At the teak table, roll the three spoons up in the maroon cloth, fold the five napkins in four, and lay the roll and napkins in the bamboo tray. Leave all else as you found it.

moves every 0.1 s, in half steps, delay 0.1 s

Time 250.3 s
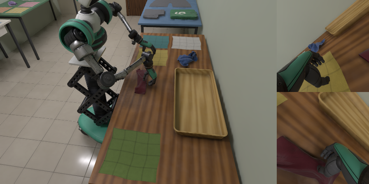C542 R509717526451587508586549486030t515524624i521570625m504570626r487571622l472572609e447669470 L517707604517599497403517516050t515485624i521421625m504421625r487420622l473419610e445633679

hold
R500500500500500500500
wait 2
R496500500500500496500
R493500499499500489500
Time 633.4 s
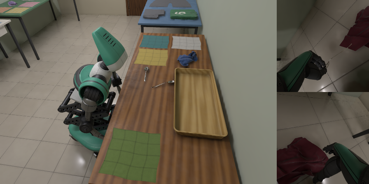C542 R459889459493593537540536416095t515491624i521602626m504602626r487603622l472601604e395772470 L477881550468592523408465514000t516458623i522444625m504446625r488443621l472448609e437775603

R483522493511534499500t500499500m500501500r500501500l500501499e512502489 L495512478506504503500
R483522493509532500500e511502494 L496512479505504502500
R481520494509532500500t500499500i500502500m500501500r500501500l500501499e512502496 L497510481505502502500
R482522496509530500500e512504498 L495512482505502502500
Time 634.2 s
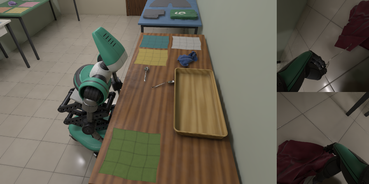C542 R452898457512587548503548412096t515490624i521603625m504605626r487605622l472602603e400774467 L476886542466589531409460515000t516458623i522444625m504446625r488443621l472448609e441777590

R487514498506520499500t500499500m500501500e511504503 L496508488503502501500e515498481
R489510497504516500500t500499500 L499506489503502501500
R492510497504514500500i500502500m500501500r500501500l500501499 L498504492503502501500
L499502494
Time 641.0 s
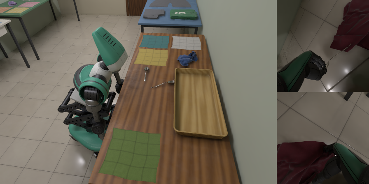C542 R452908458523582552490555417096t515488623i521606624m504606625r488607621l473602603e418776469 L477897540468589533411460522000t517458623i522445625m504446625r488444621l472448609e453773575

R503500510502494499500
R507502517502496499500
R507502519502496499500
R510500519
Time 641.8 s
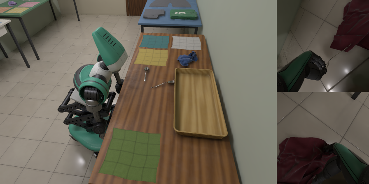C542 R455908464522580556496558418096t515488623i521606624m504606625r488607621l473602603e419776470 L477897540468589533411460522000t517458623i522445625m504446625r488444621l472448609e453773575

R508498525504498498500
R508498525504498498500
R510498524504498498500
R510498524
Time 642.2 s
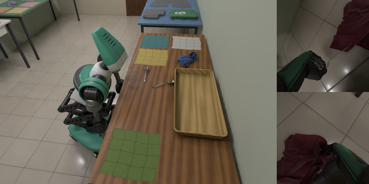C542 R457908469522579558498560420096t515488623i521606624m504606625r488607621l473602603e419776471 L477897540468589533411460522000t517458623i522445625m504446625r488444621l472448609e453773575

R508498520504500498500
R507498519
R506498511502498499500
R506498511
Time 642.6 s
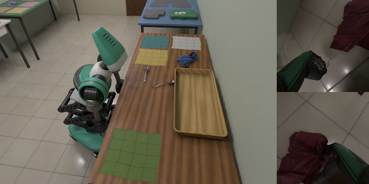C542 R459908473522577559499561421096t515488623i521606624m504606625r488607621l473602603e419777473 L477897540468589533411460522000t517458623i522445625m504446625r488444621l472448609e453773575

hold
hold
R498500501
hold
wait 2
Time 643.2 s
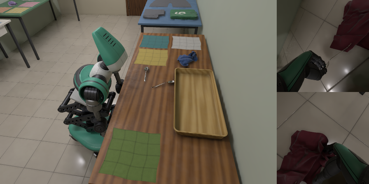C542 R459908474522577560499561421096t515488623i521606624m504606625r488607621l473602603e420777473 L477897540468589533411460522000t517458623i522445625m504446625r488444621l472448609e453773575

hold
R499500498
R497500499
Li498515493
hold
R500500500
hold
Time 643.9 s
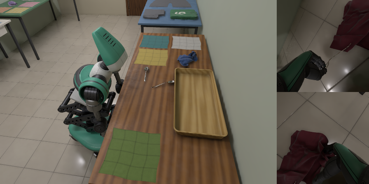C542 R459908474522577560499561421096t515488623i521606624m504606625r488607621l473602603e420777473 L477897540468589533411460522000t516458623i521445625m504446625r488444621l472448609e453773575

hold
R503500505
R505498509501502502500
R508498516r499500500
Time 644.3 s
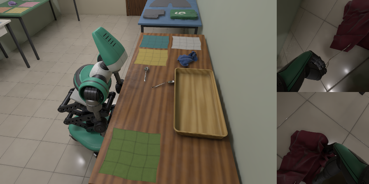C542 R459908474522577559499561421096t515488623i521606624m504606625r488607621l473602603e420777473 L477897540468589533411460522000t516458623i520445625m504446625r488444621l472448609e453773575

R509498522501504502500
R512496523
R509496522
R509496522500502500500r501500500
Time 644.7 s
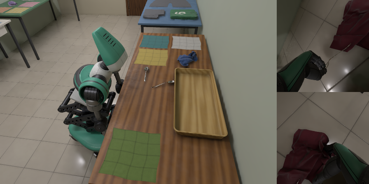C542 R460907478522578559497561421096t515488623i521606624m504606625r487607621l473602603e420777476 L477897540468589533411460522000t516458623i520445625m504446625r488444621l472448609e453773575

R511498521
R512498523502502499500
R513496525504502498500
R509496527504502500500
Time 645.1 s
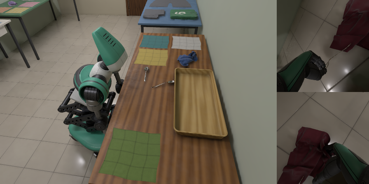C542 R463907482523577559496561421096t515488623i521606624m504606625r488607621l473602603e421777479 L477897540468589533411460522000t516458623i520445625m504446625r488444621l472448609e453773575

R509498527504502500500
R510498524505500497500
R509498522505500497500
R507498519504500498500
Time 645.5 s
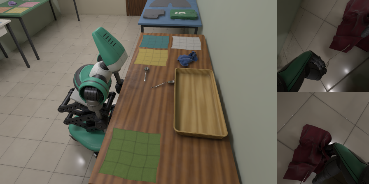C542 R465907487524575561495564423096t515488623i521606624m504606625r488607621l472602603e422777480 L477897540468589533411460522000t516458623i520445625m504446625r488444621l472448609e453773575

R507498517 Lt498481492
R504498512502500499500
R505498509
hold
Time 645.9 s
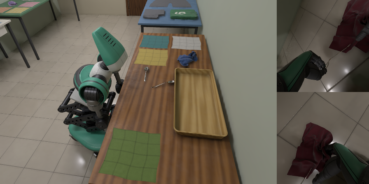C542 R466906491525574563496565425096t515488623i521606624m504606625r488607621l472602603e423777481 L477897540468589533411460522000t516458623i520445625m504446625r488444621l472448609e453773575

hold
hold
L500494500
L501486502
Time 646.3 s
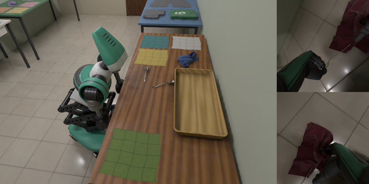C542 R466906491525574563496566425096t515488623i521606624m504606625r488607621l472602603e423777482 L477897540468589533411460522000t516458623i520445625m504446625r488444621l472448609e453773575

L502476504
L502470504
L500464504
L501462506t499477489i499516493m500503499
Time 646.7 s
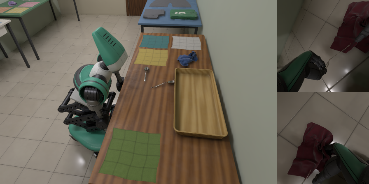C542 R466906491525574563496566425096t515488623i521606624m504606625r488607621l472602603e423777482 L477892541468589533411460522000t516458623i520445625m504446625r488444621l472448609e454774583

L503462510498500501500t500474487i499518492m500504499r500504498
L504462516496498500500t500471485i500519491m500505498
L505458522492498497500t501472485
L508454528489498497500i503521490m501507497
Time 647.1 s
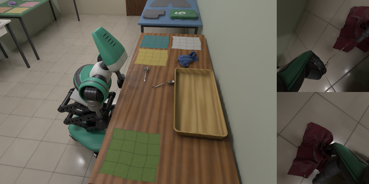C542 R466906491525574563496566425096t515488623i521606624m504606625r488607621l472602603e423777482 L477884543469590531411461522000t516456623i517444625m504446625r488445620l472448609e455774594

L510454531489498497500e509480577
L510454533487498496500e508478572
L510458531487498496500
L506464529487498498500
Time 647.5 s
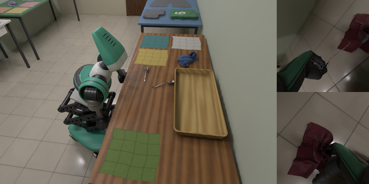C542 R466906491525574563496566425096t515488623i521606624m504606625r488607621l472602603e423777482 L479875549471593523409466524000t519457623i522444625m505447625r488444621l472448609e456770610

L505474522492498497500
L506482515495498498500t495479490i497517493m499504498r501502499
L503490505t494481491i497516493m499503498
hold
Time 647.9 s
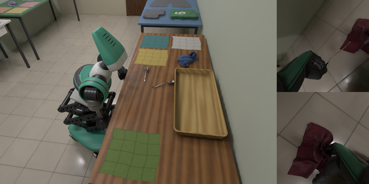C542 R466906491525574563496566425096t515488623i521606624m504606625r488607621l472602603e424776482 L480870553473595517408469525000t518457623i520444625m504447625r488444620l472448609e455767619

Lr500501500
hold
hold
hold
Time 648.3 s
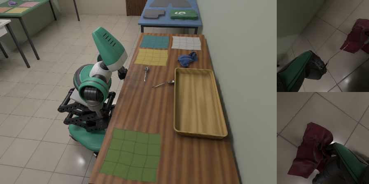C542 R466906491525574563496566425096t515488623i521606624m504606625r488607621l472602603e424776482 L480870553472595517408469525000t516457623i518444625m503446625r488444621l472448609e456767619

hold
L499502498
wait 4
R498500496 B500501499
R497500495 B501502499
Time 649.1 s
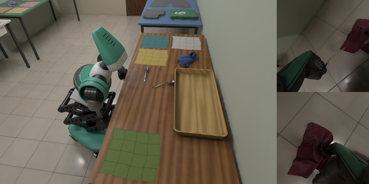C542 R466906491525574563496566425096t515488623i521606624m504606625r488607621l472602603e424776482 L480870553472595517408469525000t516457623i518444625m503446625r488444621l472448609e455767619

R494500489 B502505499
R494498488 B502507500
R491498482 B503509500
R490498481 B504510500
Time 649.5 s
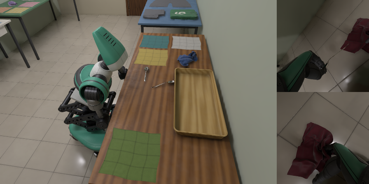C542 R466906491525574563496566425096t515488623i521606624m504606625r488607621l472602603e423777482 L481870554472595517408469525000t516457623i518444625m503446625r488444621l472448609e456767620

R488500477 B504512499
R487502475 B504513499
R486500473 B505515499
R485500472e489500474 B506516499
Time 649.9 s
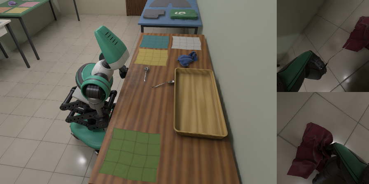C542 R466906491525574563496566425096t515488623i521606624m504606625r488607621l472602603e423777484 L483870558472595517408469525000t516457623i518444625m503446625r488444621l472448609e459767625

R485500472e489500474 B506516499
R486498469 B505516499
R485498472 B505516499
R482500471 B505517499
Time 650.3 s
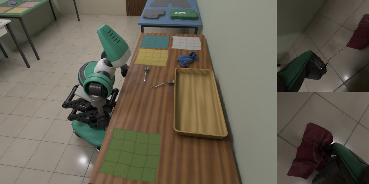C542 R466906491525573563496566425096t515488623i521606624m504606625r488607621l472602603e424776485 L487870564472595517409469526000t516457623i518444625m503446625r488444621l472448609e462767630

R485500472 B506516499
R486500473 B506515499
R489498474 B505513499
R488500477 B504512500
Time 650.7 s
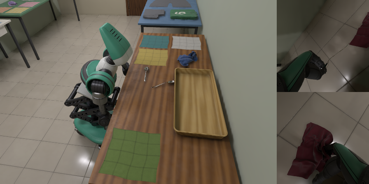C542 R466906491526573563496566425096t515488623i521606624m504606625r488607621l472602603e426776488 L490870570473595517409469526000t516457623i518444625m503446625r488444621l472448609e466767636

R490500481 Lt496482491i502517492m501504498r500501500 B503511500
R492500484 B503510500
R494500488 B503508499
R495498491 Li497512495r500504498 B502505499
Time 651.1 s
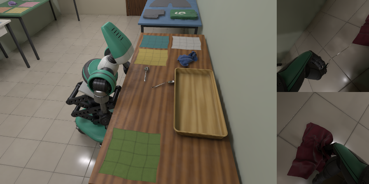C542 R466906491526573563496566425096t515488623i521606624m504606625r488607621l472602603e427776490 L492870574473595517409469526000t516458623i523446625m504446625r488442622l472448609e468767640

R496500493 Lt496478490i496510496 B501503500
hold
Lt498479491i499513495r500503499
Lt499480491i499515494
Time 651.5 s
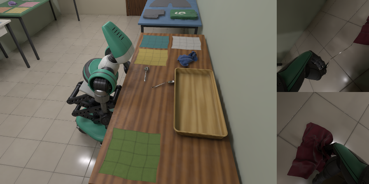C542 R466906491526573563496566425096t515488623i521606624m504606625r488607621l472602603e428776490 L493870575473595517409469526000t514458623i521445625m504446625r488443621l472448609e469767642

hold
hold
R500502500496500502500t500503501i500497501m500496500r500496500l499500500
R500506500491502505500t500506502m500498500r500494500l500498501
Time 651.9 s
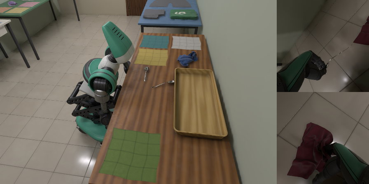C542 R466906491526573563496566425096t515488623i521606624m504606625r488607621l472602603e428776490 L493870575473595517409469526000t514458623i520445625m504446625r487442621l472448609e469767642

R500506500489502506500t500502500i500498500m500498500r500498500l500497501
R501506502489502506500t500505500i500495500m500495500r500495500l500497502 Lt500479491
R500506500488502506500t500505500i500494500r500494500l499498501
R501506502487502505500t500507500i500494500m500493500r500495500l499497501
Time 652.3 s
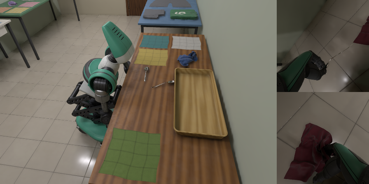C542 R466908491524578558493561421095t515492624i521602625m504603625r488602621l473597606e429776493 L493870575473595517409469526000t514458623i520445625m504446625r487442621l472448609e469767642

R499506498487502505500t500507500i500494500m500495500r499495500
R500506500489502506500t500506500i500494500m500495500r499494500l500499501
R500506500491500505500t500506500i500494500m500495500l500497502 Lt501479491
R497504499490500503500t500507500i500493500m500493500r500494500l500494502
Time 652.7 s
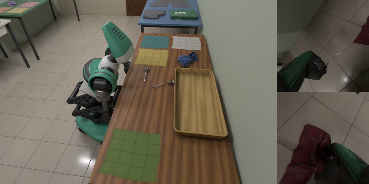C542 R466909490522584551489554416078t515501624i521593625m504596625r487594621l472594607e432776497 L493870575473595517409469526000t514458623i520445625m504446625r487442621l472448609e469767642

R496502497492500502500t500506500i500494500r500494500l500493502
R496502497492502502500t500506500i500494500m500493500r500494500l500495501
R496502497492502502500t500505500i500494500r500495500l500499499
R497502499491500500500t500505500i500494500m500495500r500495500l499502499
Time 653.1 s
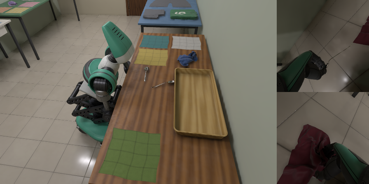C542 R465910489520587546488548413064t515508624i521586625m504588625r487587621l473584611e434776499 L493870575473595517409469526000t515458624i520445625m504446625r487442621l472448609e469767642

R496502497490500503500t500505500i500494500m500495500r500495500l499503498
R498502496492500502500t500504500i500495500m500495500r500495500l499501498 Lt502479490
R498500496494502501500t500504500i500495500m500495500r500495500l499496498
R496500497496500500500t500504500i500495500m500495500r500495500l499505499
